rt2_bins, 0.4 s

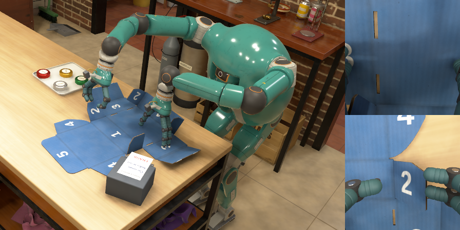R 728 -139 860, 32 8 -94, 5 -100 -7, 47, tips 0 -32 130, 12 31 130, -12 33 130. L 592 70 818, 17 1 -98, 2 -100 -1, 126, tips 0 74 146, 12 -74 146, -12 -74 147. Base. Camera 1459 980 1716, -61 -58 -54, -75 64 15

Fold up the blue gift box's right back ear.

0 129 122 129 127 128 127 173 128 128 128 128 128 128 128 127 127 128 128 128 128 128 128 19 128 128 128 128 128 128 128 128 128 128 128 128
